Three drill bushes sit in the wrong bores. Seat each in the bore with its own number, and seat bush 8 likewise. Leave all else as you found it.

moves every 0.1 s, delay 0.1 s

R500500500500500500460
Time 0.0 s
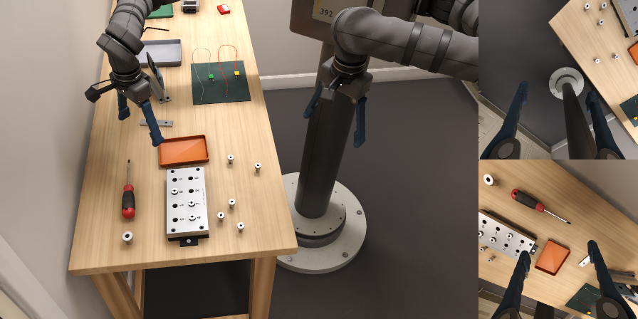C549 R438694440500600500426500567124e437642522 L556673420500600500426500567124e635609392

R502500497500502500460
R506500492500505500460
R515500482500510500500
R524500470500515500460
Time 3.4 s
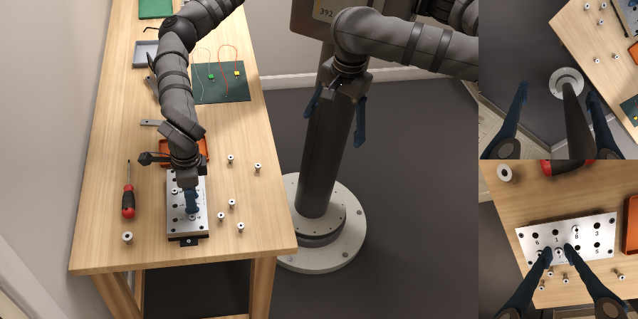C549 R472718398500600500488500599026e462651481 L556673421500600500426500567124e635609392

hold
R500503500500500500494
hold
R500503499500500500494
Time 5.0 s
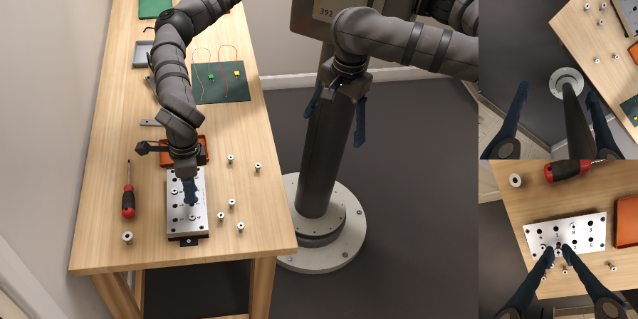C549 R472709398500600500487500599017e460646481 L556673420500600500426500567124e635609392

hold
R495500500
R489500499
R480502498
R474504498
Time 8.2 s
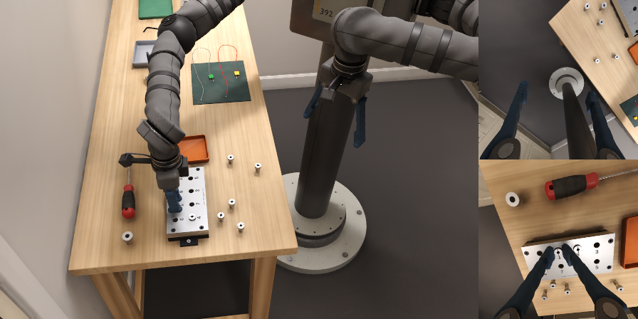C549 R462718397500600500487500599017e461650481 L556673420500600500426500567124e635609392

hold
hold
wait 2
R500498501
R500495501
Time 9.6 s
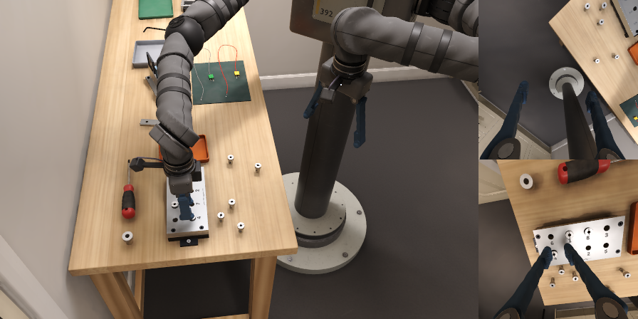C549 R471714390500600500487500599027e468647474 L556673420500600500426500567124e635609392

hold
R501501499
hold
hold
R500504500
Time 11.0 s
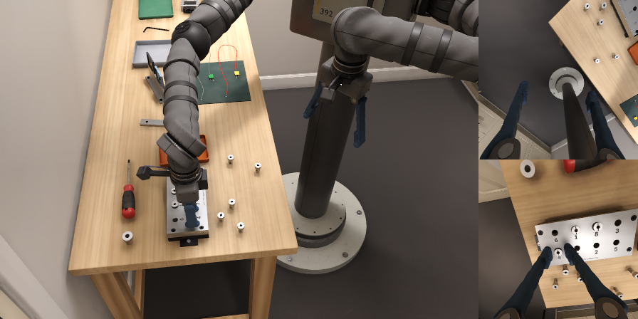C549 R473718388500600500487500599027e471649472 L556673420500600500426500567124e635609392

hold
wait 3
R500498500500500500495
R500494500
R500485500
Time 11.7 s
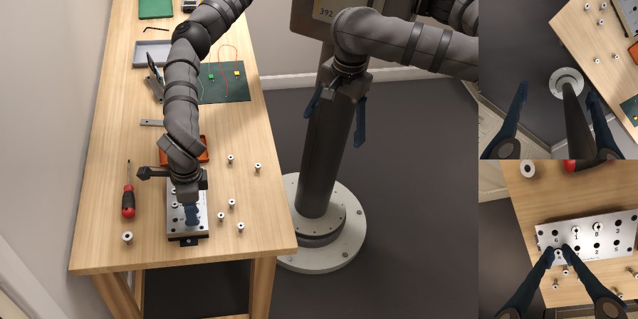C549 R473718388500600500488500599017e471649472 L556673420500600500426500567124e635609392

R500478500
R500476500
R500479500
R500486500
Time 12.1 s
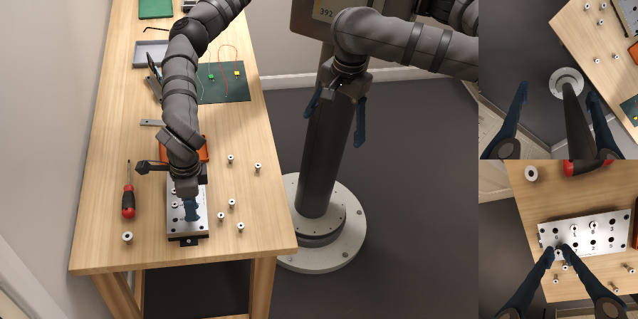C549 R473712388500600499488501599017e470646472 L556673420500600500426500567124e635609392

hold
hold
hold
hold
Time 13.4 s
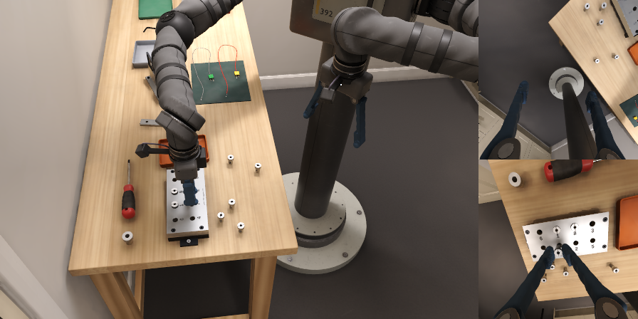C549 R472711398500600500488500599017e460647481 L556673420500600500426500567124e635609392

hold
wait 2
R500501500
R500503500
R500505500
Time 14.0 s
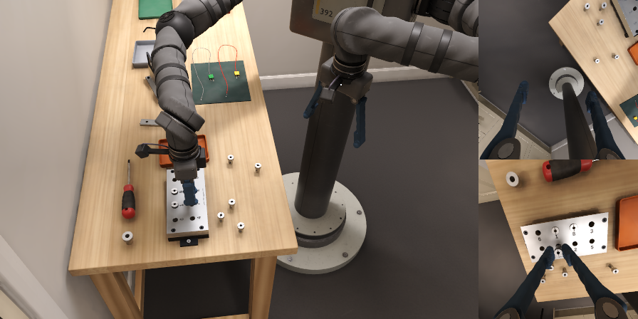C549 R472711399500600500488500599017e460648481 L556673420500600500426500567124e635609392

R500506500
R500506500
R500506500
R500507500
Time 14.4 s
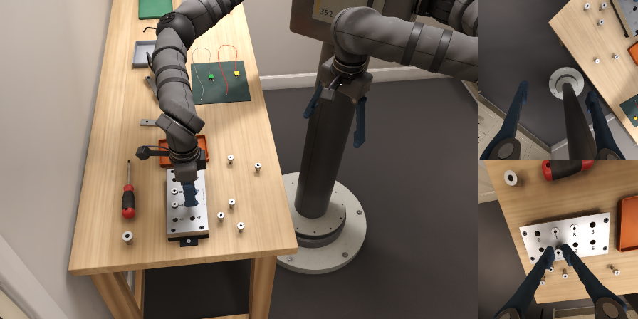C549 R472713399500600500487500599017e461649481 L556673420500600500426500567124e635609392

R500507500
R500507500
R500507500
R500507500
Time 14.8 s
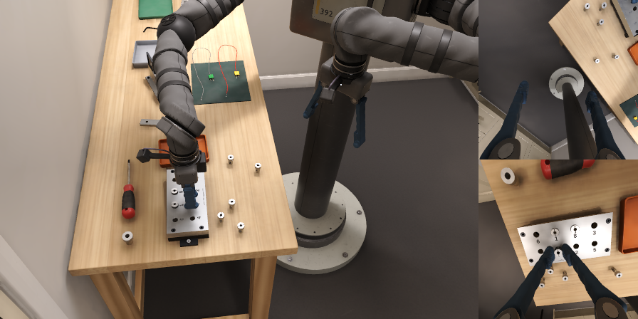C549 R472715399500600500487500599017e461650482 L556673420500600500426500567124e635609392

R500508500
R500506500
R500504500
hold
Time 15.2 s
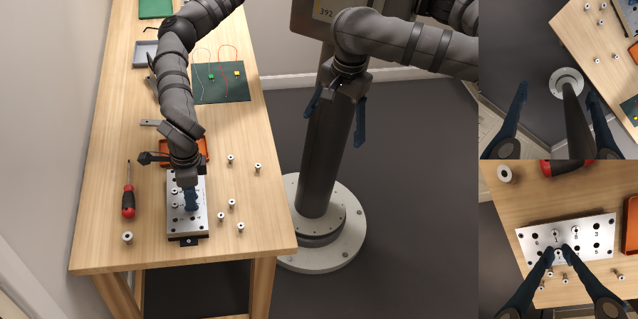C549 R472718399500600500487500599017e461651482 L556673420500600500426500567124e635609392

hold
R500501500500500500510
R500500500
hold
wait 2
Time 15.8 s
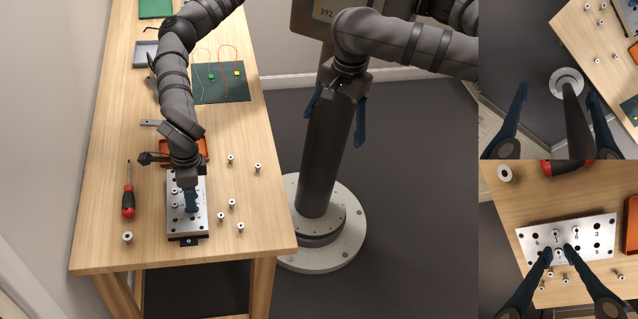C549 R472718398500600500487500599026e461651481 L556673420500600500426500567124e635609392

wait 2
R500498501
R500495501
R498490502
R494486505
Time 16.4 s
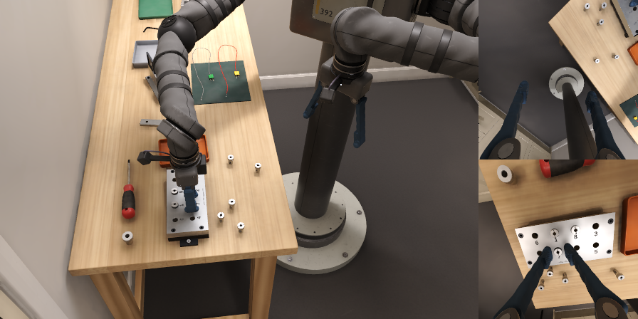C549 R472717399500600500488500599027e461651482 L556673420500600500426500567124e635609392

R484488513
R474493520
R470499523
R474502522
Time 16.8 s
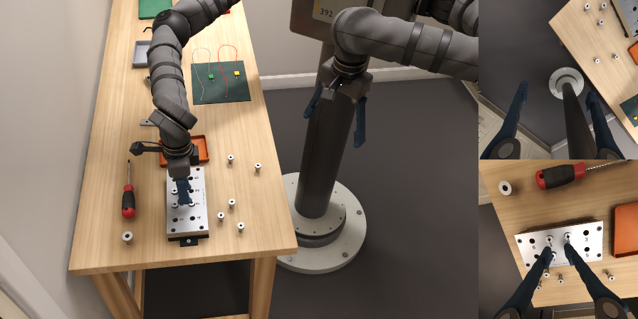C549 R466713403500600500488500599027e457649485 L556673420500600500426500567124e635609392

R483503515
R491502508
hold
R499501501
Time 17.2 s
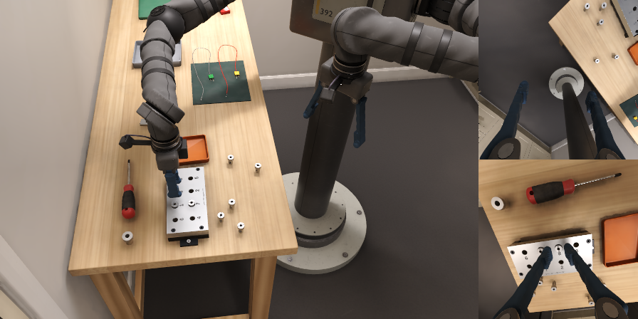C549 R461714408500600500487500599027e453649491 L556673420500600500426500567124e635609392

hold
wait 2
R500503500
R500507500
R500509500
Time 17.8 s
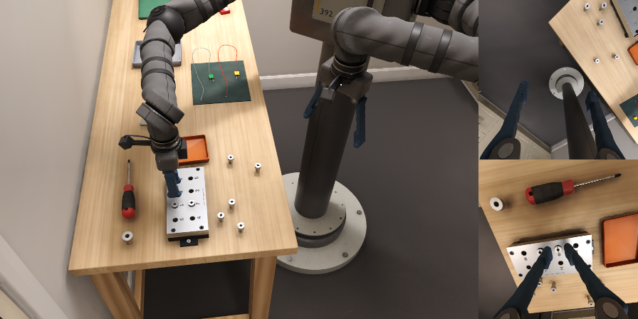C549 R460715408500600500487500599027e453650491 L556673420500600500426500567124e635609392

R500509500
R500507500
R500505500
R500503500
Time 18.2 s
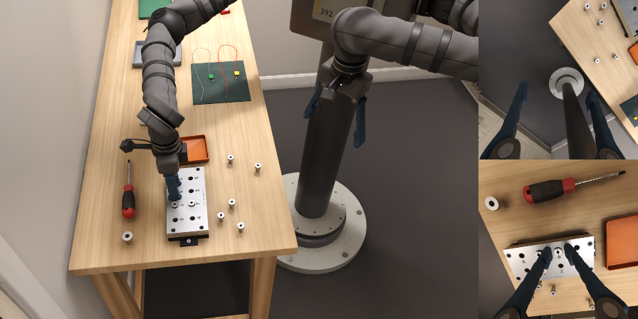C549 R460718408500600500487500599027e453651491 L556673420500600500426500567124e635609392

hold
R500502500500500500485
hold
hold
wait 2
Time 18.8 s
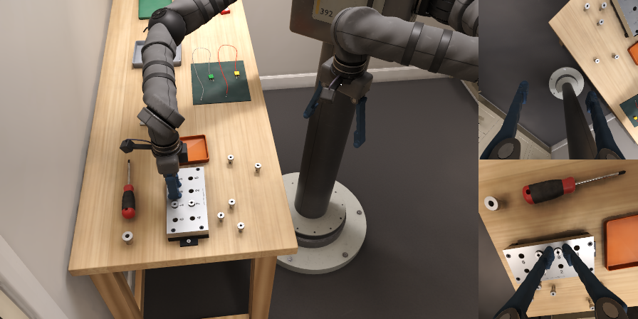C549 R461718408500600500488500599017e454651491 L556673420500600500426500567124e635609392

R500502500
R500500500
R500497500
R500490500
R500481500
R500476500
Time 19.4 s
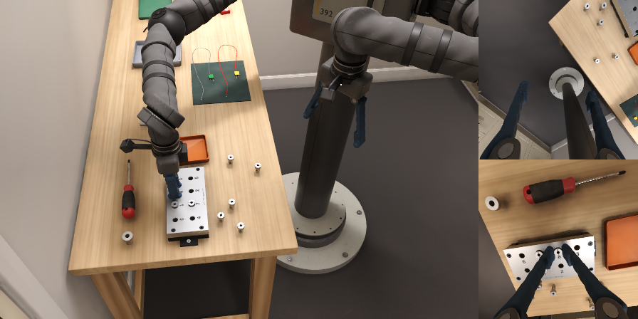C549 R461717408500600500488500599017e453651491 L556673420500600500426500567124e635609392

R500477500
R500483500
R500490500
hold
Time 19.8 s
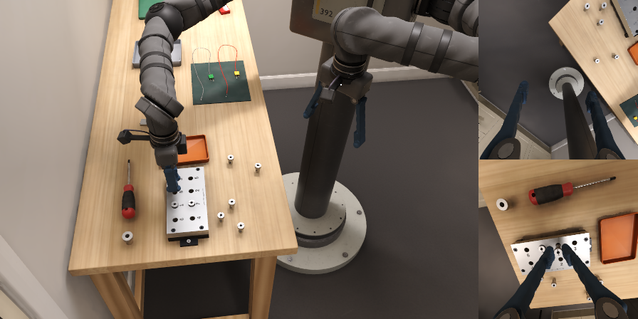C549 R461710408500600500487500599017e452647491 L556673420500600500426500567124e635609392

hold
R499499500
hold
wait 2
R504500494
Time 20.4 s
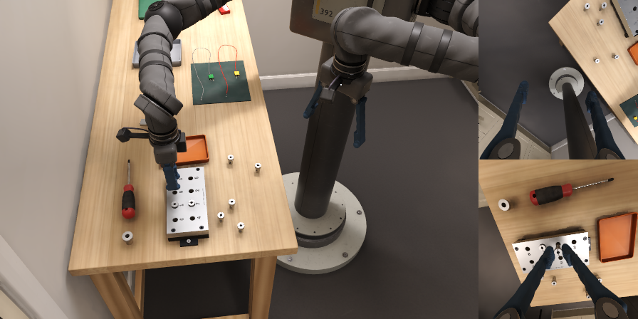C549 R460708408500600500488500599017e452646491 L556673420500600500426500567124e635609392

R509500487
R518500474
R524500463
R527502458
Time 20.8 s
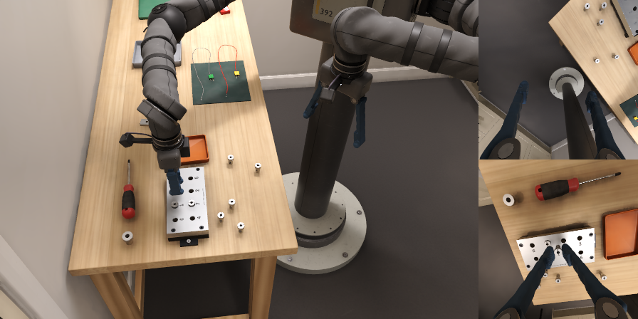C549 R464709403500600500488500599017e455646487 L556673420500600500426500567124e635609392

R526504459
R521506468
R515506478
R508505488
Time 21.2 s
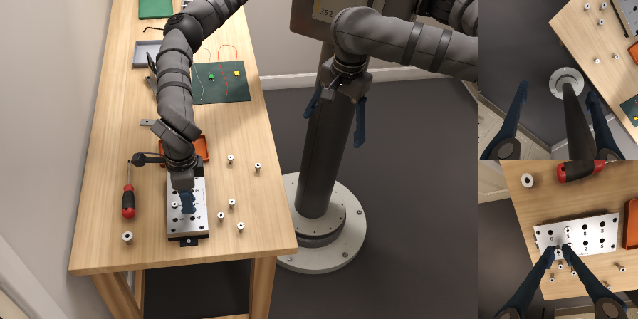C549 R472710390500600501488499599017e467645474 L556673420500600500426500567124e635609392

R503504494
hold
hold
hold
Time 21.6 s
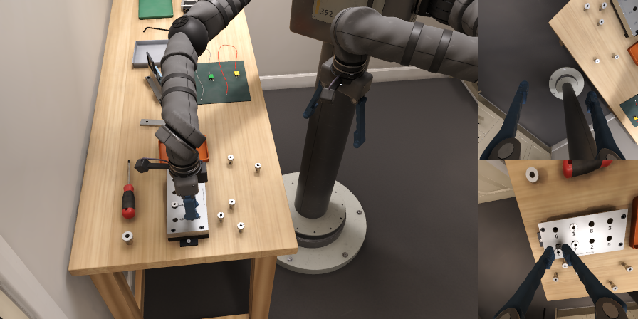C549 R473711388500600500488500599017e470645472 L556673420500600500426500567124e635609392

hold
R500501500
R500503501
R500505500
R500505500
R500506500
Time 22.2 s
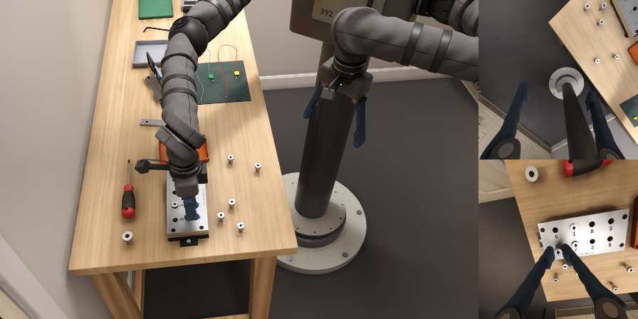C549 R473712388500600500488500599017e470646472 L556673420500600500426500567124e635609392

R501506500
R500507500
R500508500
R500508500
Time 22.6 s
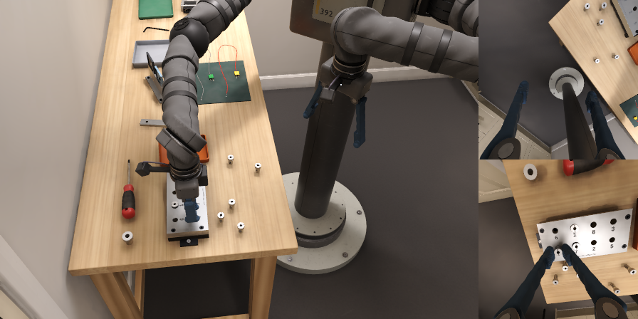C549 R473714388500600500487500599017e470647472 L556673420500600500426500567124e635609392

R500507500
R500507500
R500507500
R500506500
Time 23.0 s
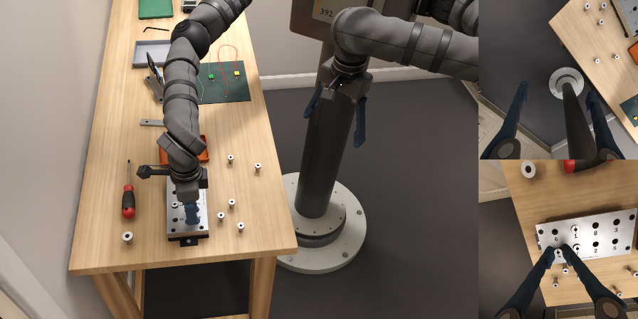C549 R473717388500600500488500599017e471648472 L556673420500600500426500567124e635609392

hold
hold
R500501500500500500510
R500500500
hold
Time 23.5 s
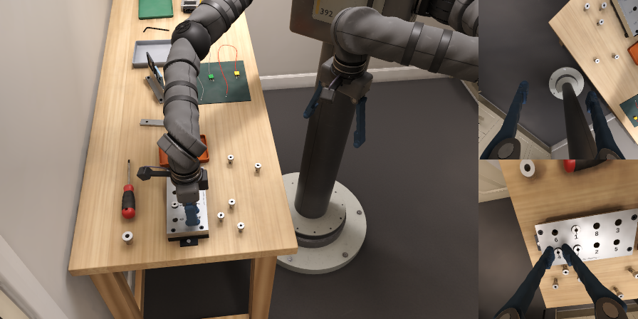C549 R473718388500600500487500599017e471649472 L556673420500600500426500567124e635609392

hold
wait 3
R500499500
R500496500
R501491501
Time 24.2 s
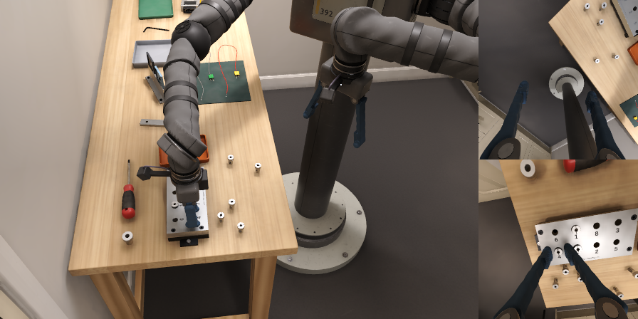C549 R473717388500600500487500599027e471648472 L556673420500600500426500567124e635609392

R504487501
R514487503
R525490505
R535495508
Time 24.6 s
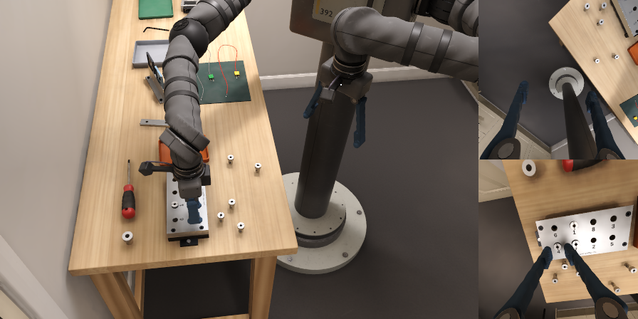C549 R476714389500600500487500599027e470647472 L556673420500600500426500567124e635609392

R540499510
R536503509
R527506506
R516508503
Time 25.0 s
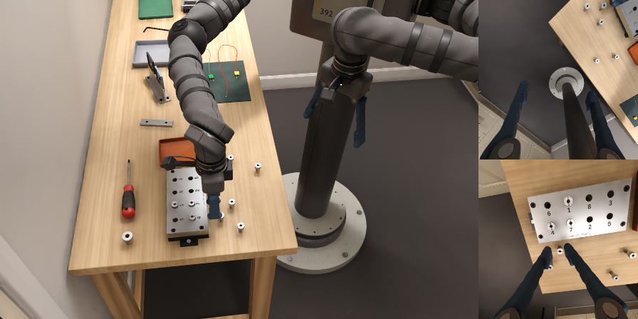C549 R488713392500600499487500599027e469648473 L556673420500600500426500567124e635609392

R508509502
R503507501
R501505500
R500503500
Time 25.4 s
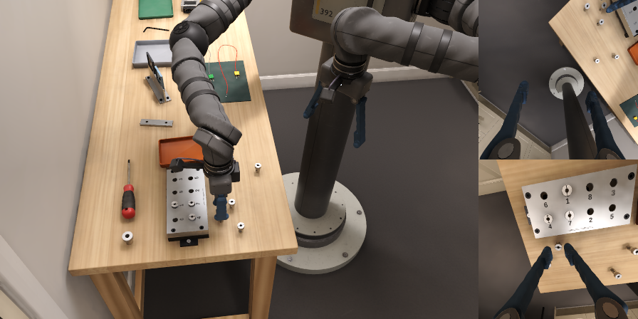C549 R491716392500600500488500599027e470650473 L556673420500600500426500567124e635609392

hold
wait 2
R500503500
R500507500
R500512500
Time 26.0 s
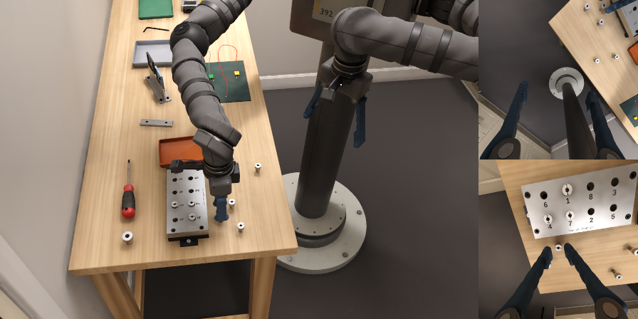C549 R491717392500600500487500599027e470650473 L556673420500600500426500567124e635609392

R500515500
R500514500
R500511500
hold
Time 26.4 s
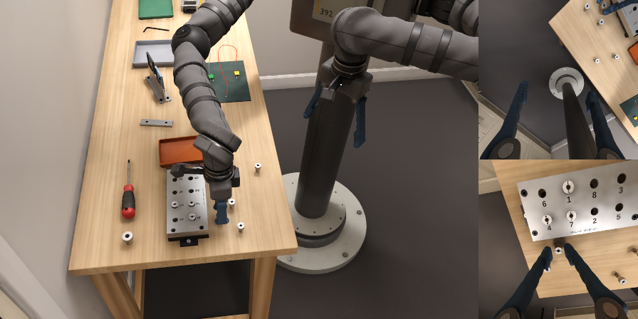C549 R491721392500600500487500599027e471652473 L556673420500600500426500567124e635609392

hold
hold
R500500500500500500486
hold
hold
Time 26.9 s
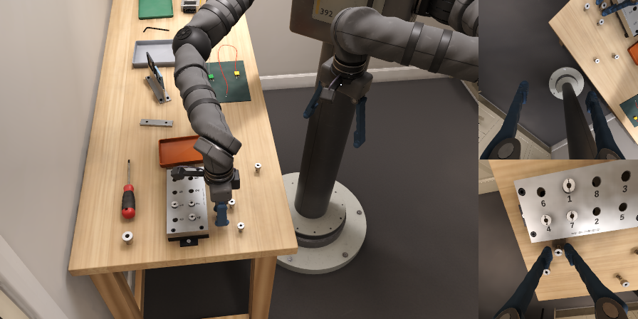C549 R491722392500600500487500599027e471653474 L556673420500600500426500567124e635609392

hold
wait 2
R500497500500500500495
R500493500
R500486500
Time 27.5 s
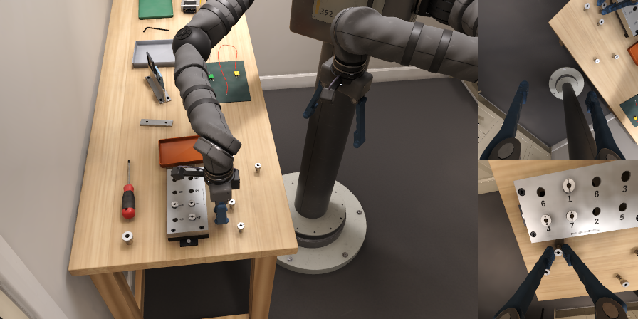C549 R491722392500600500487500599017e471653474 L556673420500600500426500567124e635609392

R500480500
R500474500
R500471500
R500473500
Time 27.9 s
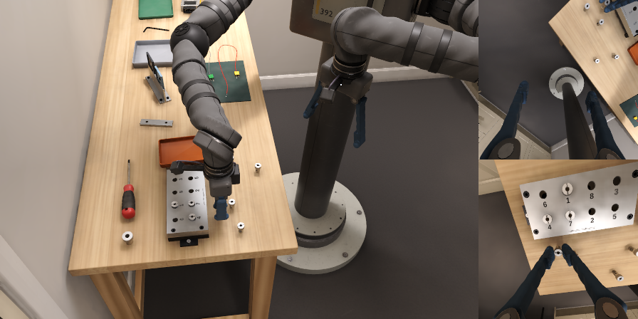C549 R491717392500600500488500599017e470650473 L556673420500600500426500567124e635609392

R500479500
R500487500
hold
hold
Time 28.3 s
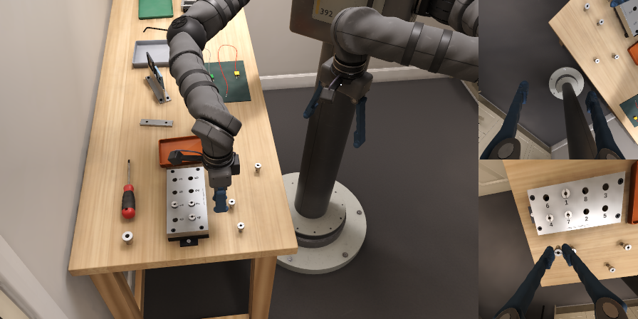C549 R491709392500600500488500599017e469646473 L556673420500600500426500567124e635609392

hold
hold
R494500503
R487500507
R473500515
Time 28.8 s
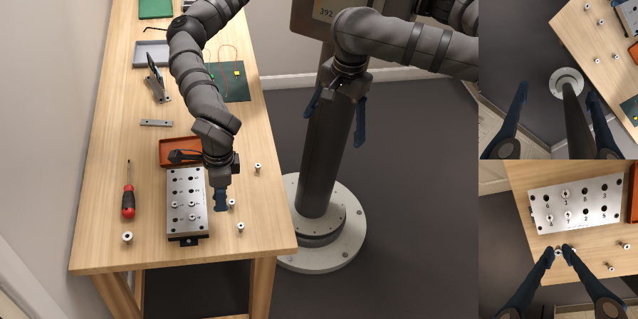C549 R490709392500600500487500599017e468646473 L556673420500600500426500567124e635609392

R460500521
R450500526e472504530
R446501529e472505533
R449503528
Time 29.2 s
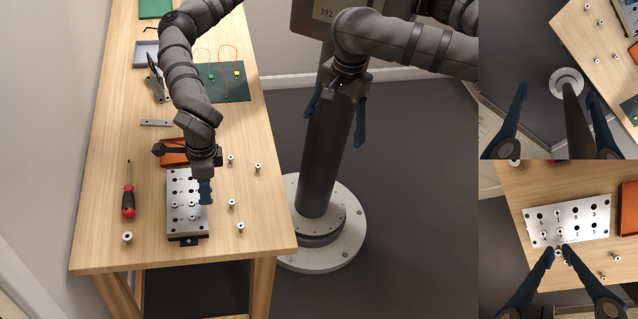C549 R479708398500600500487500599017e461646480 L556673420500600500426500567124e635609392

R455505524
R467506518
R478507512
R488506507
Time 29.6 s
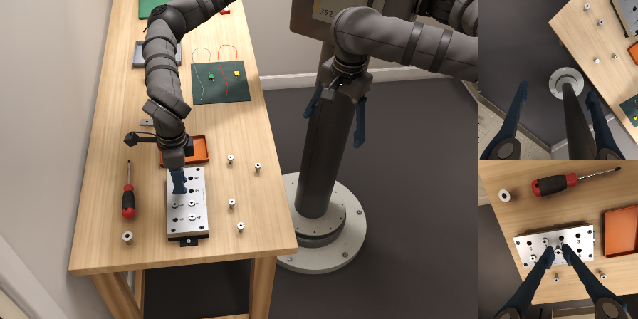C549 R464710406500600500487500599017e454648489 L556673420500600500426500567124e635609392

hold
R498502501
hold
hold
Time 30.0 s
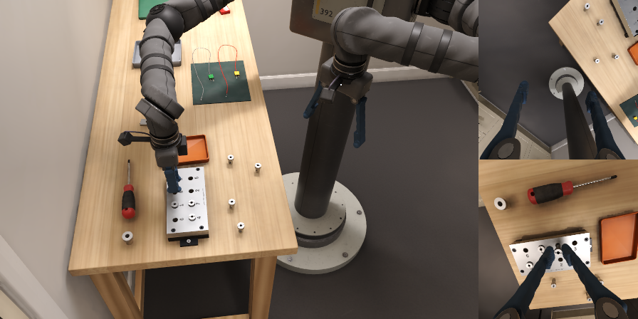C549 R461711408500600500487500599017e453648491 L556673420500600500426500567124e635609392

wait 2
R500502500
R500504499
R500505499
R500505500
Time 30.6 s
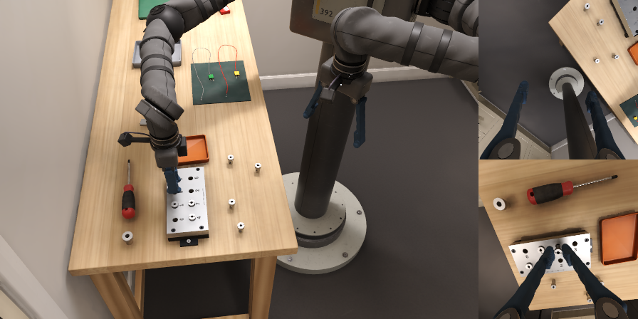C549 R461712408500600500487500599017e453649491 L556673420500600500426500567124e635609392

R500506500
R500507500
R500508500
R500508500
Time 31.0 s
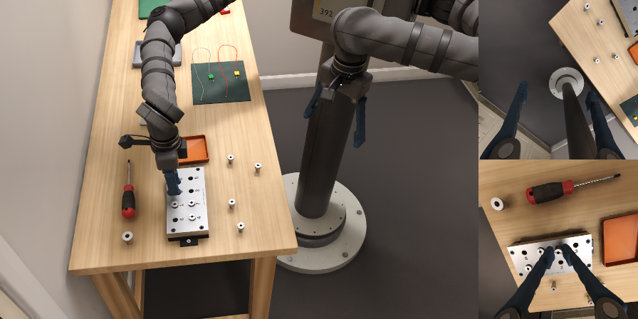C549 R461714408500600500488500599017e453650491 L556673420500600500426500567124e635609392

R500507500
R500507500
R500507500
R500506500
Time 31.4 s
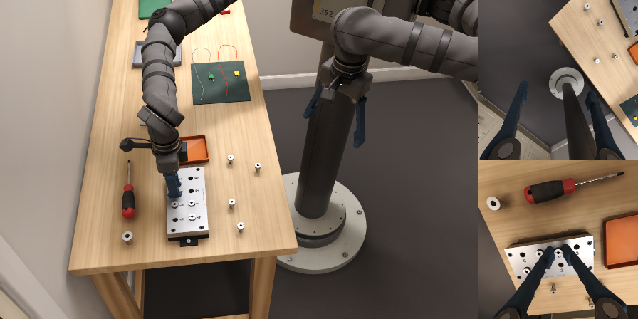C549 R460717408500600500487500599017e454651491 L556673420500600500426500567124e635609392

R501504500
hold
hold
R501501500500500500510
R500500500
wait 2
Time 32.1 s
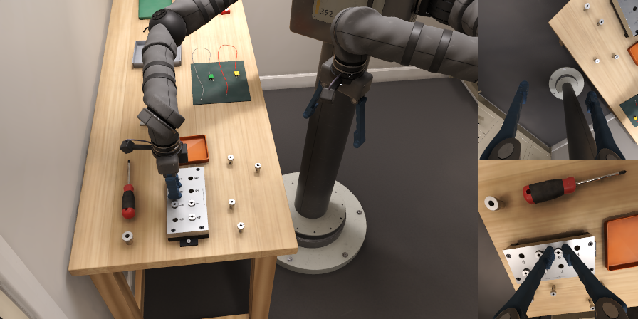C549 R460718408500600500488500599017e454652491 L556673420500600500426500567124e635609392

hold
R500501501
hold
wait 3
R500494500
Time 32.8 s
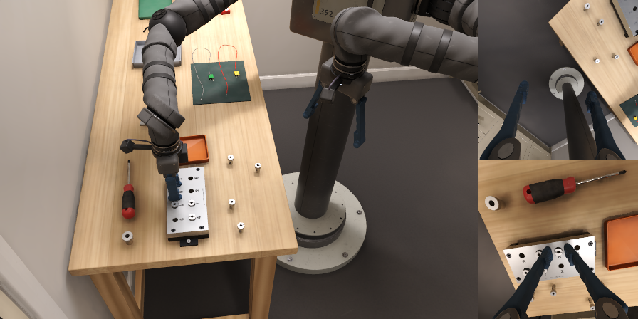C549 R461718408500600500488500599026e454652491 L556673420500600500426500567124e635609392

R500484501500500500514
R502467503
R504453507
R508445515
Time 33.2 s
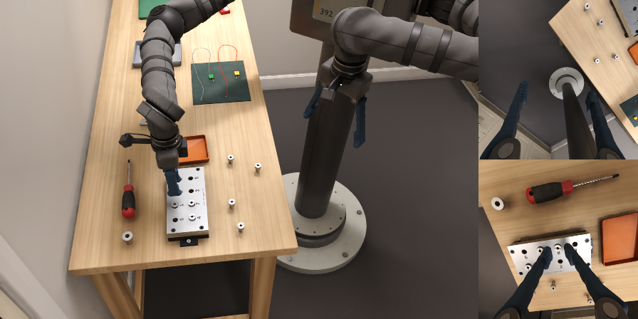C549 R461711408500600500487500599031e453649491 L556673420500600500426500567124e635609392

R511443523
R513450527
R513460527
R509475519
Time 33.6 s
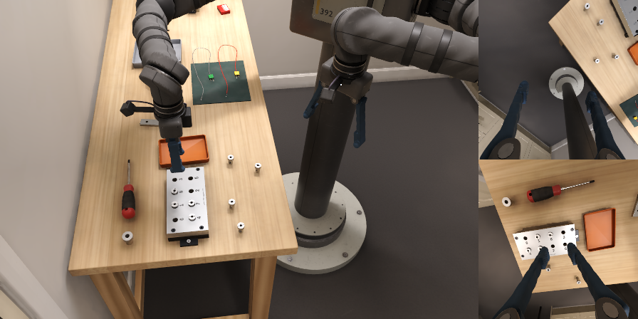C549 R464694415499600499487501599040e447639496 L556673420500600500426500567124e635609392

R505488511
hold
hold
hold
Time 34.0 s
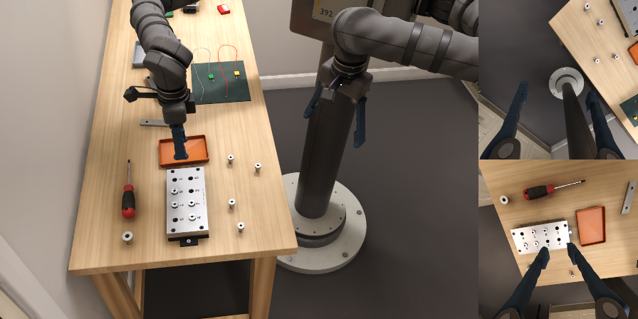C549 R466689419500600500487500599040e445635499 L556673420500600500426500567124e635609392

hold
hold
hold
hold
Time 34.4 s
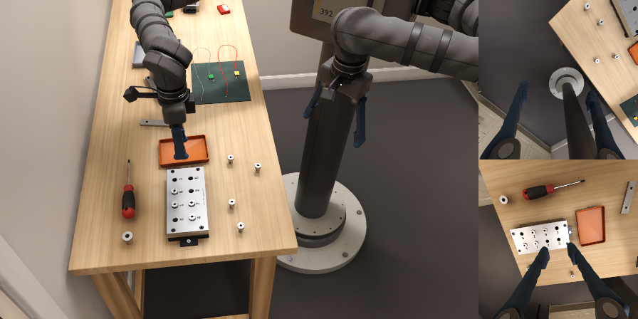C549 R466689419500600500488500599040e445635499 L556673420500600500426500567124e635609392

hold
hold
